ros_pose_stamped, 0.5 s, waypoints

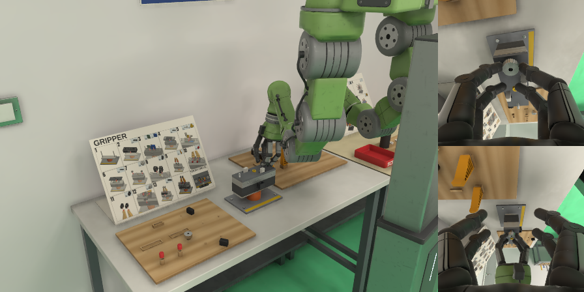R 416 -206 190, 6 45 -89, -99 13 0, 72, tips 19 -44 146, 18 44 146, -18 44 146, -18 -44 146. L 441 -33 143, 6 20 -98, -96 30 0, 22, tips 19 18 147, 18 -20 148, -18 -15 146, -18 15 146. Base. Camera -383 977 762, 67 -63 -40, -69 -72 -2
right_pose: {position: {x: 0.4157, y: -0.2060, z: 0.1900}, orientation: {x: -0.643, y: 0.730, z: 0.154, w: 0.175}}
right_gripper: {position: 0.0716}
right_thumb: {thumb_x: 0.0186, thumb_y: -0.0437, thumb_z: 0.1464}
right_index: {index_x: 0.0184, index_y: 0.0439, index_z: 0.1463}
right_middle: {middle_x: -0.0184, middle_y: 0.0436, middle_z: 0.1462}
right_ring: {ring_x: -0.0184, ring_y: -0.0439, ring_z: 0.1463}
left_pose: {position: {x: 0.4407, y: -0.0333, z: 0.1433}, orientation: {x: -0.590, y: 0.801, z: 0.063, w: 0.083}}
left_gripper: {position: 0.0215}
left_thumb: {thumb_x: 0.0188, thumb_y: 0.0180, thumb_z: 0.1472}
left_index: {index_x: 0.0184, index_y: -0.0196, index_z: 0.1476}
left_middle: {middle_x: -0.0184, middle_y: -0.0147, middle_z: 0.1461}
left_ring: {ring_x: -0.0184, ring_y: 0.0146, ring_z: 0.1462}
base: {forward: 0.0000, left: 0.0000, turn_left: 0.000}

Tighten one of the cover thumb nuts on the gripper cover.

right_pose: {position: {x: 0.4157, y: -0.2058, z: 0.1900}, orientation: {x: -0.643, y: 0.730, z: 0.154, w: 0.174}}
right_gripper: {position: 0.0721}
right_thumb: {thumb_x: 0.0186, thumb_y: -0.0433, thumb_z: 0.1463}
right_middle: {middle_x: -0.0184, middle_y: 0.0432, middle_z: 0.1462}
right_ring: {ring_x: -0.0184, ring_y: -0.0434, ring_z: 0.1463}
left_pose: {position: {x: 0.4493, y: -0.0388, z: 0.1418}, orientation: {x: -0.307, y: 0.946, z: 0.035, w: 0.098}}
left_gripper: {position: 0.0048}
left_thumb: {thumb_x: 0.0188, thumb_y: 0.0020, thumb_z: 0.1402}
left_index: {index_x: 0.0184, index_y: 0.0034, index_z: 0.1376}
left_middle: {middle_x: -0.0184, middle_y: 0.0019, middle_z: 0.1392}
left_ring: {ring_x: -0.0184, ring_y: -0.0019, ring_z: 0.1381}
base: {forward: 0.0003, left: -0.0003, turn_left: 0.000}
